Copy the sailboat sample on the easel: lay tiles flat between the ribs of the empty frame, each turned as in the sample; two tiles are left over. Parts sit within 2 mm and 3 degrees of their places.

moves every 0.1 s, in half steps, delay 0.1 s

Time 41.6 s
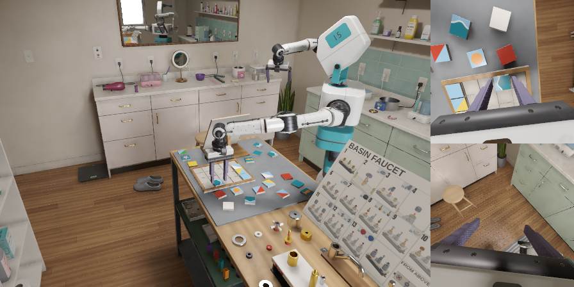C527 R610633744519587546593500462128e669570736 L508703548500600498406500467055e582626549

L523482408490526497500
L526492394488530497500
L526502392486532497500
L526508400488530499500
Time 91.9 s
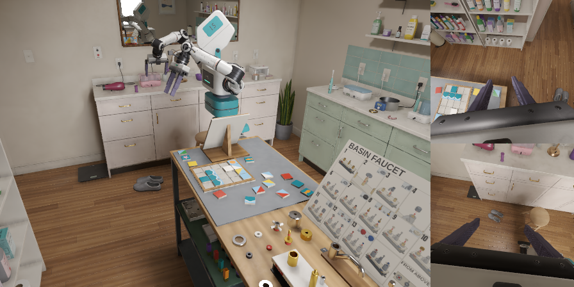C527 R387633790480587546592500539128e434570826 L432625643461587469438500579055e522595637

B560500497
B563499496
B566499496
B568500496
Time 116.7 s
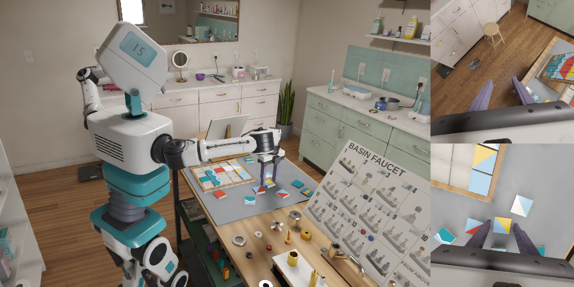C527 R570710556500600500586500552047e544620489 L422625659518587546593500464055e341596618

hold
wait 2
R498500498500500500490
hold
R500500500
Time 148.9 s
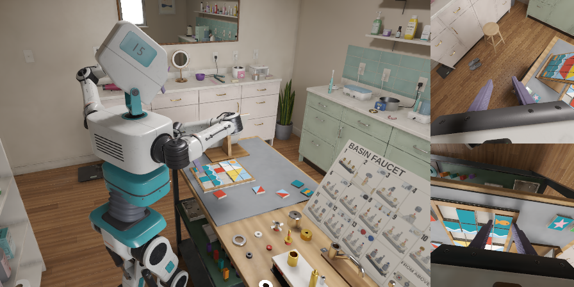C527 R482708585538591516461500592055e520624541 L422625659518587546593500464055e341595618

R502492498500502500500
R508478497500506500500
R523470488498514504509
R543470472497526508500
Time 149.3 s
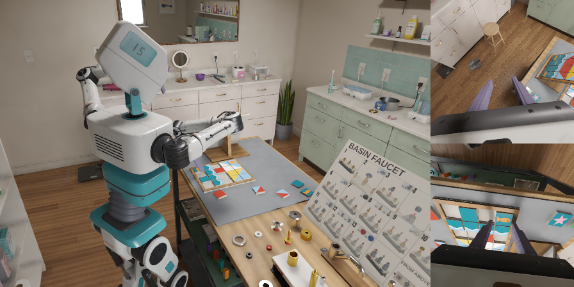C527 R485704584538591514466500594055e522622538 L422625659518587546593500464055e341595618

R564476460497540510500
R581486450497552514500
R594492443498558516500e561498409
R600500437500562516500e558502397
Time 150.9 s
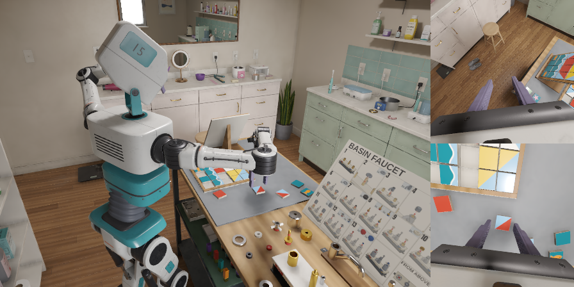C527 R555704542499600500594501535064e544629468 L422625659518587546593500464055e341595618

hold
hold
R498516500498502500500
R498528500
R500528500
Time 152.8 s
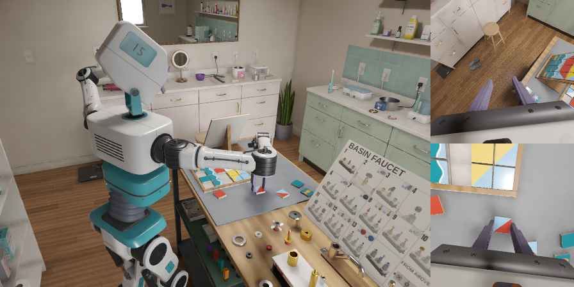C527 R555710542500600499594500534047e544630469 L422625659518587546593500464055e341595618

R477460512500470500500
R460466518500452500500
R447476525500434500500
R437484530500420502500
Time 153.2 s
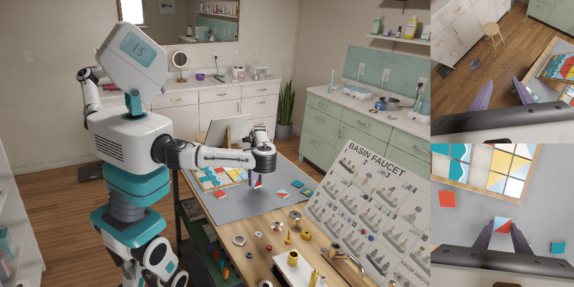C527 R549702545501600500580499560046e544627471 L422625659518587546593500464055e341596618

R428492533498410502500
R424498535500406500500
R426504535500408500500e504496543
R431510532500412500500e502494546
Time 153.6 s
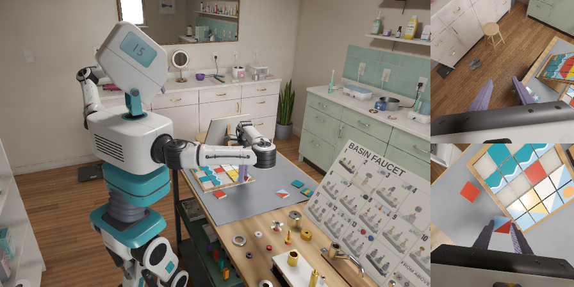C527 R533701552501600500523500597046e545627480 L422625659518587546593500464055e341595618

R439518526500424502500
R452520523500438502500
R466518517502458502500
R479516510502474500500
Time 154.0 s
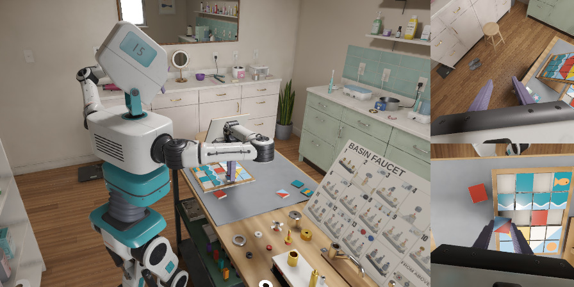C527 R520704558501600500469501595046e545627488 L422625659518587546593500464055e341595618

R490510503500488500500
hold
R502500500500500500500
hold
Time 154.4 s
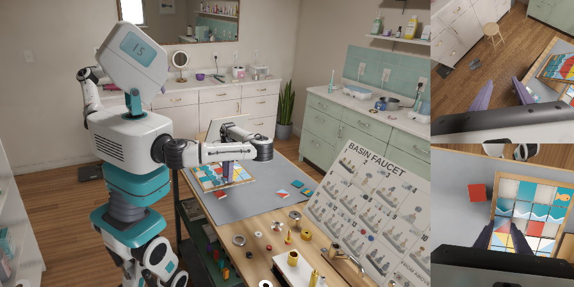C527 R518706559501600500461500592046e545628490 L422625659518587546593500464055e341595618

R500500500
R500506500
R500510498
R500512498
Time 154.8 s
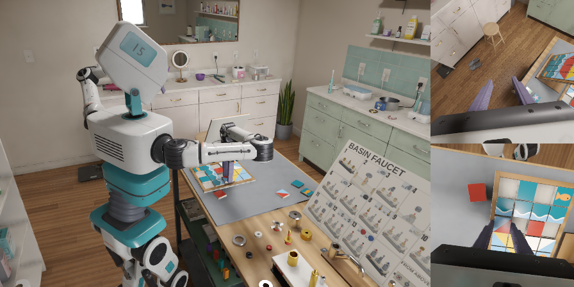C527 R518707559501600500461500592046e545628490 L422625659518587546593500464055e341595618

R500512500
hold
hold
R502498500
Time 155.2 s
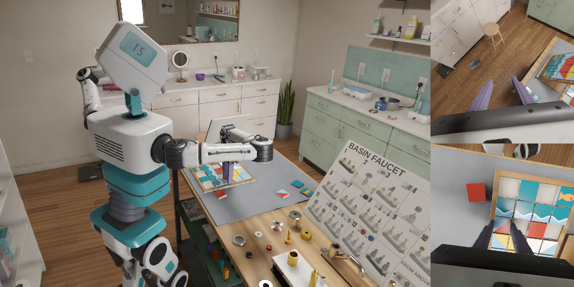C527 R518709559501600500461500592046e545629490 L422625659518587546593500464055e341595618

R502496502
hold
hold
R500502500
R500506500
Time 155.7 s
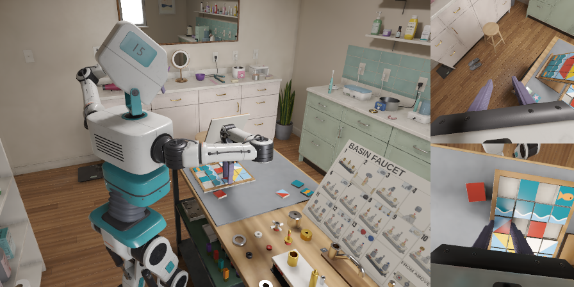C527 R519708559501600500461500592046e545629490 L422625659518587546593500464055e341595618

hold
hold
R500502500500500500510
R500502500500500500509
hold
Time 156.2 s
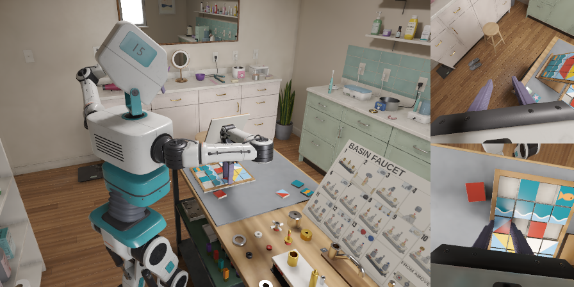C527 R519709559501600500461500592046e545629490 L422625659518587546593500464055e341595618

hold
R502498500
R506486497500504500500
R515470493500508500509
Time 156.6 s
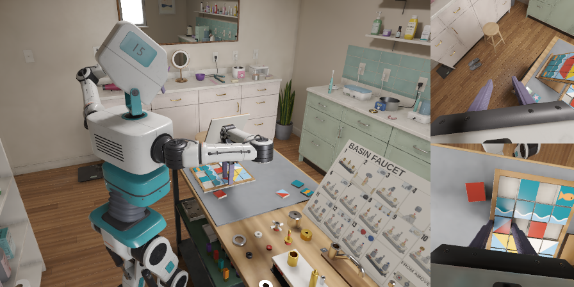C527 R519709559501600500462500592055e545629489 L422625659518587546593500464055e341595618

R533466487500520500500
R552470481500534500500
R575478471500546500500e499490452
R592486465500554500500e497490447
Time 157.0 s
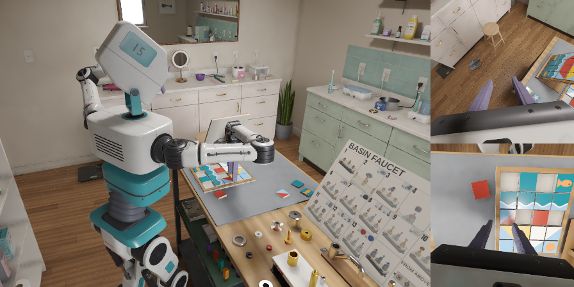C527 R528702555501600500481500598064e545626481 L422625659518587546593500464055e341596617

R600494461500560500500
R606498460500564500500
R608502458500566500500
R606502458498566500500
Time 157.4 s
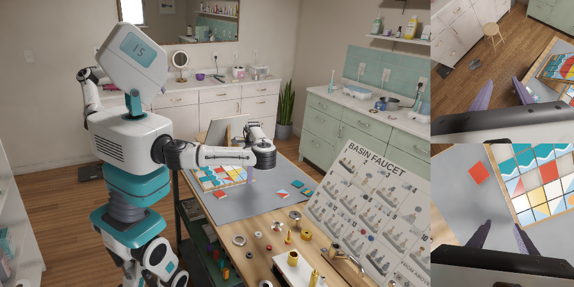C527 R551700547500600500528500596064e544627471 L422625659518587547593500464055e341596617

R604504460498562500500
R598506463500558498500
R585512468500552498500
R571514475500542498500e501500506
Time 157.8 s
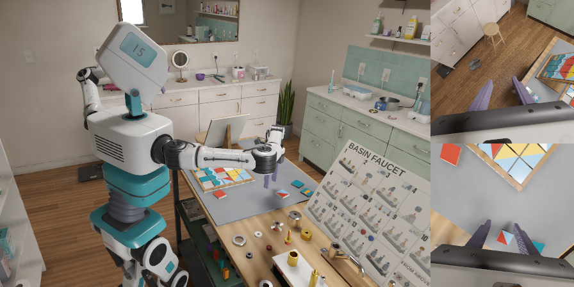C527 R573702538499600500569500573064e544629469 L422625659518587546593500464055e341596617

R548514482500528498500e501498506
R529512491500518498500
R515508495
hold
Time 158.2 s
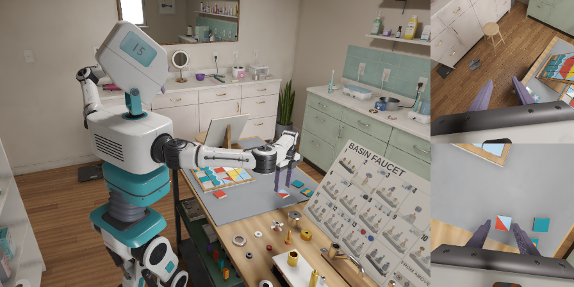C527 R583705534499600500582500557064e544629471 L422625659518587546593500464055e341595618

hold
hold
R498514500
R498526500498500498500
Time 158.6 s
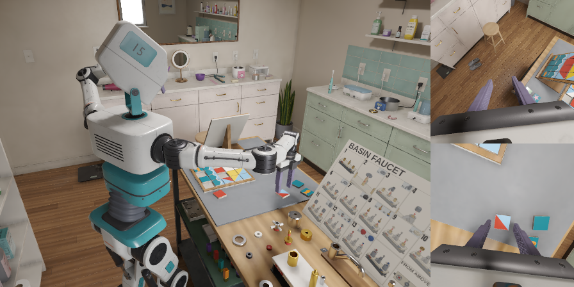C527 R583705535500600501582500557064e544629470 L422625659518587546593500464055e341595618

R500528500
R500520502
R500512500
hold
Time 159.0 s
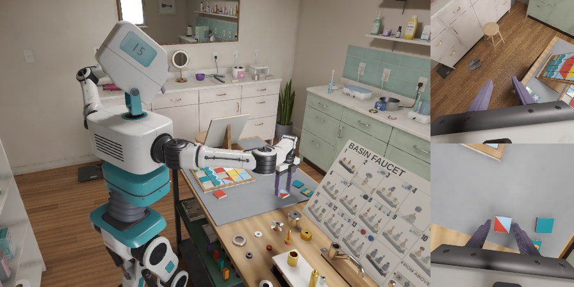C527 R583710534501600499582500557064e544630471 L422625659518587546593500464055e341595618

hold
R500498500500500500475
hold
hold
hold
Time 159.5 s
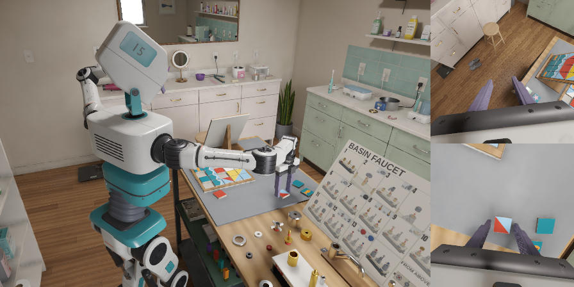C527 R583710534501600499582500557064e544630471 L422625659518587546593500464055e341595618

hold
hold
hold
hold
R496482504500496500490
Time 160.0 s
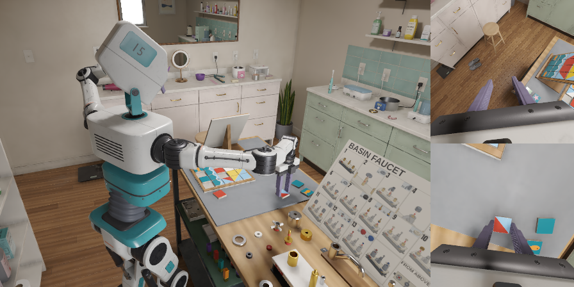C527 R583710534501600499582500557047e544630471 L422625659518587546593500464055e341595618

R487464511500494500500
R470460523500486500500
R452466536500476500500
R433476552500466502500
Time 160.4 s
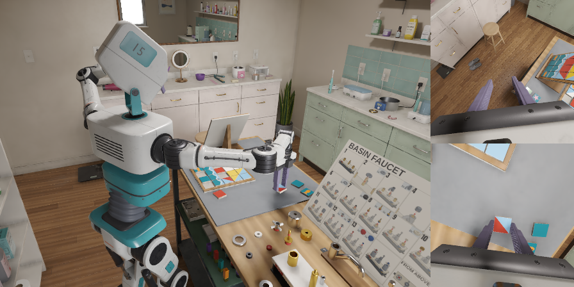C527 R576703539501600500575499566047e544628471 L422625659518587546593500464055e341595618

R418484562500460502500
R409492570500456500500e504488543
R405498571500454500500
R405500573500452502500
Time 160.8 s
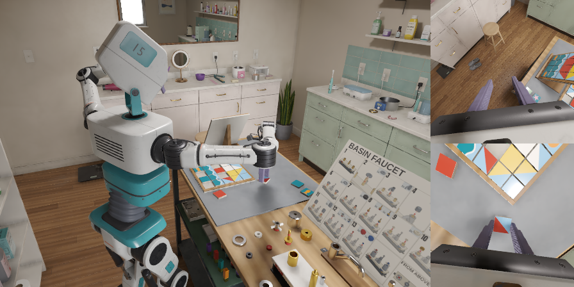C527 R557700554501600500549500587046e545626480 L422625659518587546593500464055e341595618

R405502573500452502500
R403500573500454502500
R403500573502454500500
R405500571502452500500e487496577
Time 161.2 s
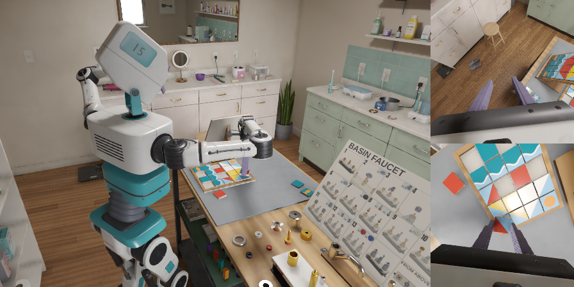C527 R535701570501600500514500599046e544626497 L422625659518587546593500464055e341595618

R405500571500452500500e480494582
R407504571500454502500e474498584
R413510568500458502500
R424512557502464500500
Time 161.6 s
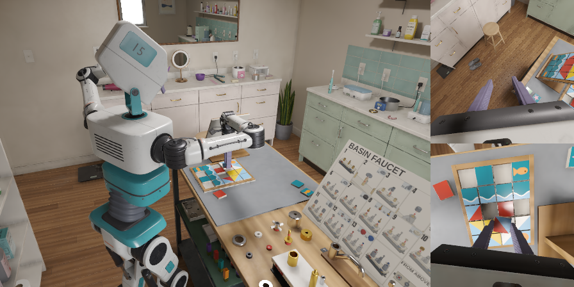C527 R514702586501600499478501598046e538626516 L422625659518587546593500464055e341595618

R437516546502470500500
R457518532502478500500
R474516520502488500500
R489510509502494500500
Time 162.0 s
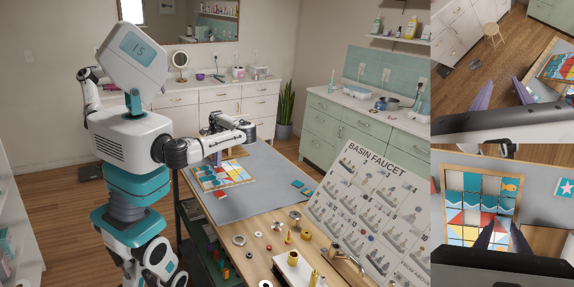C527 R504705594501600500462500592046e533628525 L422625659518587546593500464055e341595618

hold
R500500500
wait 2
R500504500
R500508500
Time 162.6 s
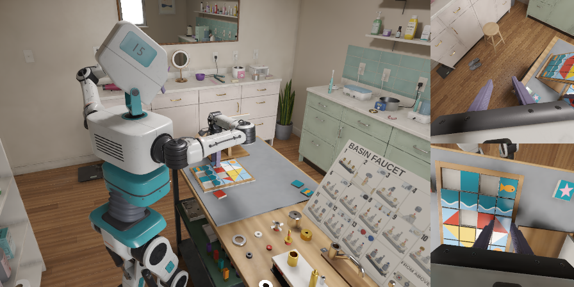C527 R504706594501600501461500592046e533629525 L422625659518587546593500464055e341595618

R500510500
R500510500
hold
hold
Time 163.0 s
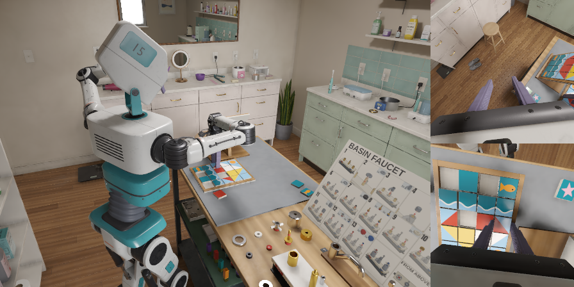C527 R504708594501600500461500592046e533630526 L422625659518587546593500464055e341595618

hold
R500500500500502500510
R500500500500502500509
hold
hold
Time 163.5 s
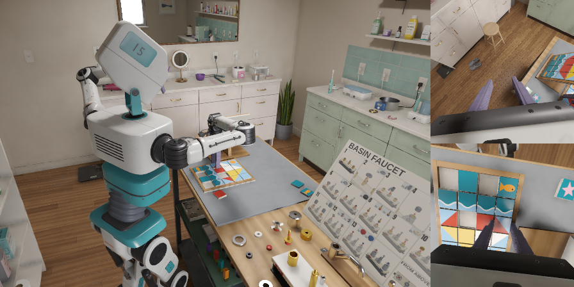C527 R504708594501600500462500592046e533629526 L422625659518587546593500464055e341595618

hold
hold
R504494498
R511480495500498500500
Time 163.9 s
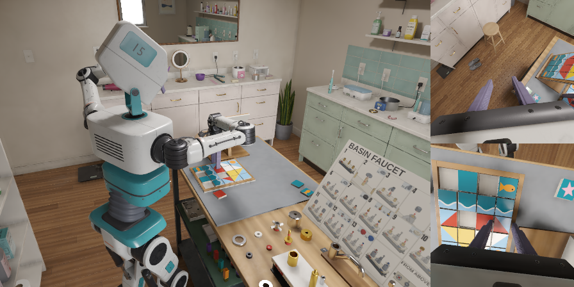C527 R504708594501600500462500592055e533629525 L422625659518587546593500464055e341595618

R525470486500498500509
R546470476500496498500
R572478465500494498500
R591486452502494496500
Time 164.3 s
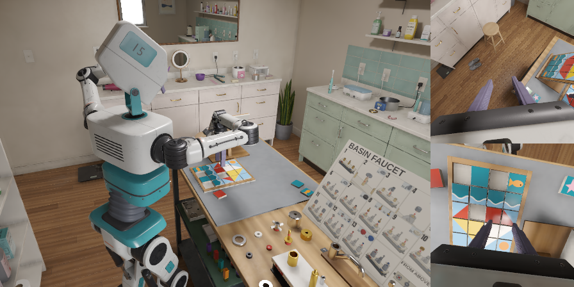C527 R514702589502600501459500591064e537626518 L422625659518587546593500464055e341595618

R606492444502494496500
R614496441500492496500e526494422
R618500441500492496500e519492425
R618500441503492494500e515498427
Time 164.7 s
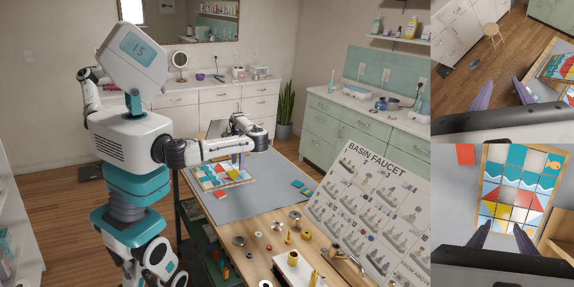C527 R539700576505600503454500589064e543625500 L422625659518587546593500464055e341596618

R618500439503492494500
R618500439503492494500
R618500441503492494500
R618500441503492494500
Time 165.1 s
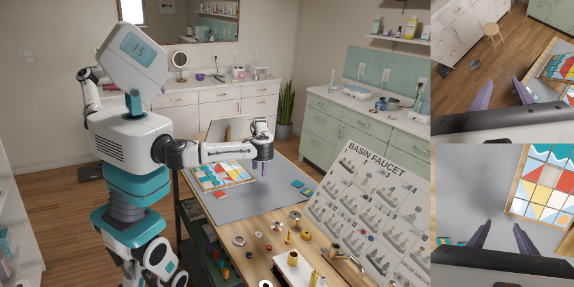C527 R566700563508600506448499585064e545627485 L422625659518587546593500464055e341596617

R618500441501492494500
R618500439501492494500
R616502441503492494500
R612506444505492494500e502502500
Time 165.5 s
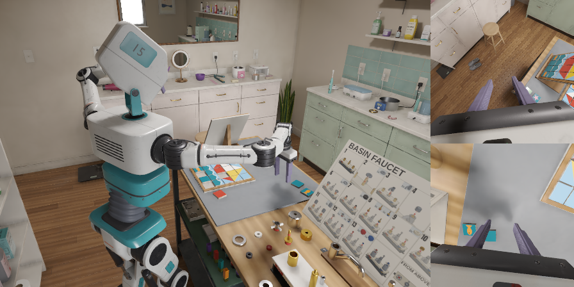C527 R592701549511599508443500582064e545629480 L422625659518587546593500464055e341596618

R601510451503492494500
R586512458503494494500
R563514470502496496500
R542512482
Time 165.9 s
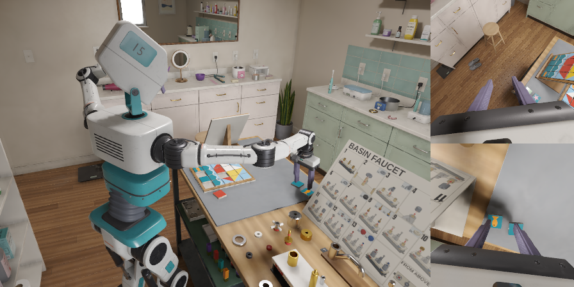C527 R611703539512599511439499579064e545630484 L422625659518587546593500464055e341595618

R523510492500498498500
R510504497
hold
hold
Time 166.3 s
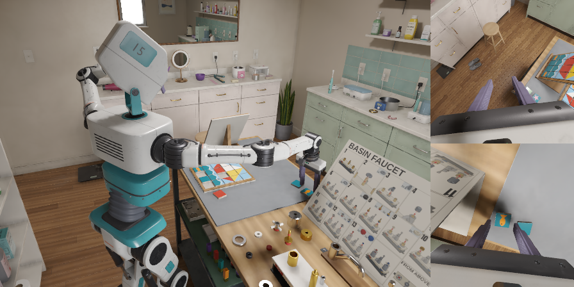C527 R614704538513599511438499579064e545631486 L422625659518587546593500464055e341595618

hold
R500514500498500498500
R500526502498498498500
R500528502
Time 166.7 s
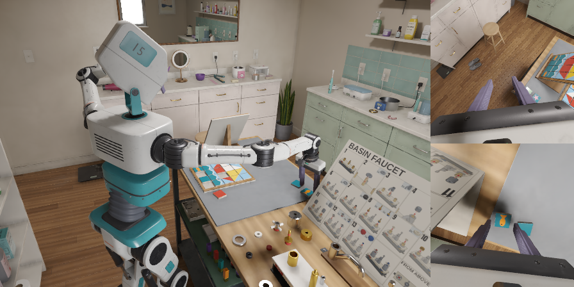C527 R614707538514598510438501578064e545632486 L422625659518587546593500464055e341595618

R500522500
hold
R500504500
R500502500500500500475
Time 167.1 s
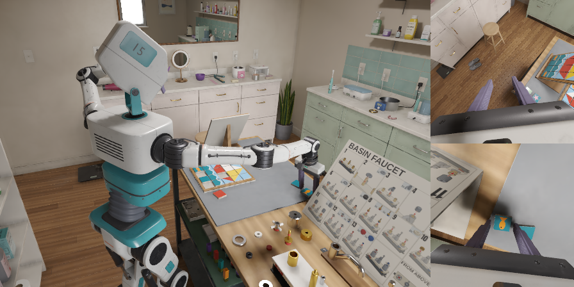C527 R614710538514598510438501578064e545634487 L422625659518587546593500464055e341595618

hold
hold
hold
hold
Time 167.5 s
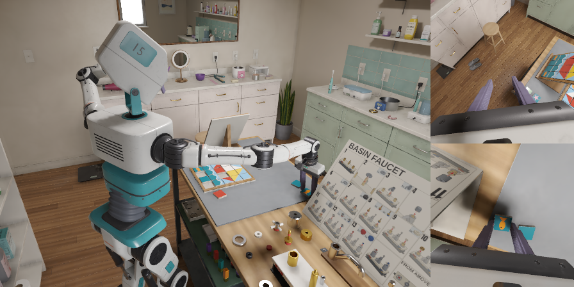C527 R614710538514598510438501578047e545634487 L422625659518587546593500464055e341595618

hold
hold
R500500500500500500490
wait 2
R494482499500498500500
R482464502500494500500
R459458504500488500500
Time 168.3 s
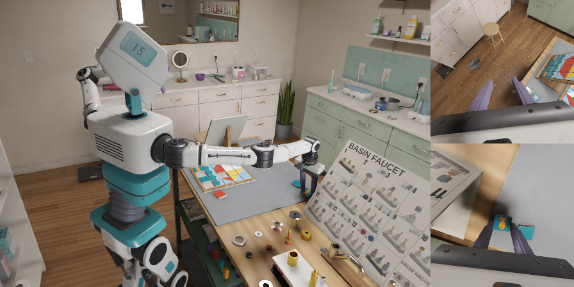C527 R613708538514598510437501577046e545632484 L422625659518587546593500464055e341595618

R437466506500480500500
R411476510500472502500
R390484512502466502500
R378492512500462502500
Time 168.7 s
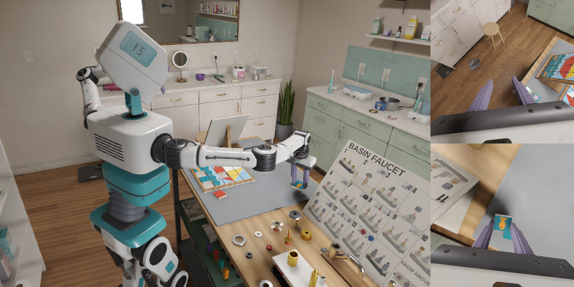C527 R597701540513598513424501565046e544629469 L422625659518587546593500464055e341595618

R372498514500460504500
R370500514500460504500
R368500513500460504500
R370500514500460502500e494494483 Le502500500
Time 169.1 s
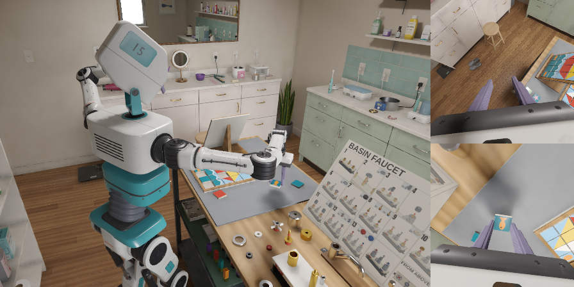C527 R569700543508598516408501540046e542629460 L422625659518587546593500464055e341595618

R370502514500460502500
R370502516500458504500
R368502513500458504500
R368500513500460502500
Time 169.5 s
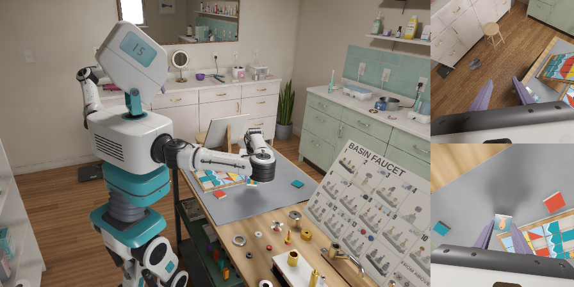C527 R540700546503598517400501510046e542629459 L422625659518587546593500464055e341595618

R370500514500460502500
R374506514500460502500e514496548
R380510513500462502500e512494559
R397516510500468502500
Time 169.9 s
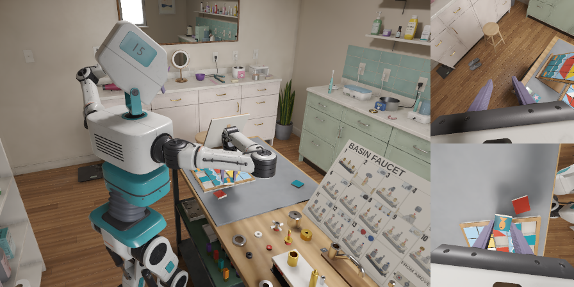C527 R512701548498598517402501479046e544628470 L422624659518587547593500464055e341595618

R417518508500474502500
R441518506500482502500
R464516503500490502500
R484508502500494502500
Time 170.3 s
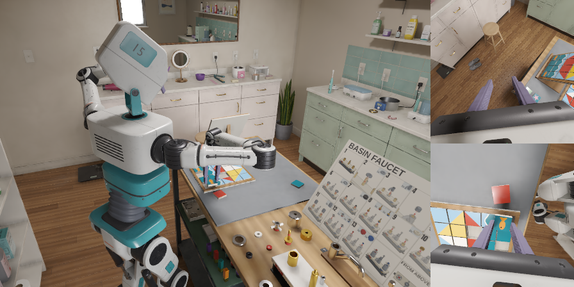C527 R496705550494599516407501463046e545630480 L422625659518587546593500464055e341596618

R496502502
hold
hold
R500504500
R500508500
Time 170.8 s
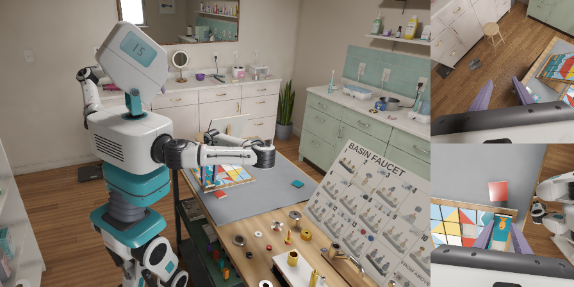C527 R494706550493598516408500461046e545630481 L422625659518587546593500464055e341596618

R500510500
R500508500
hold
hold
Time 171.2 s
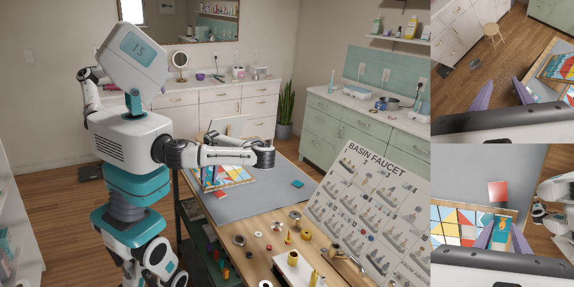C527 R494708550493598516408500461046e545631481 L422625659518587546593500464055e341596618

R500498500
hold
hold
R502502498
hold
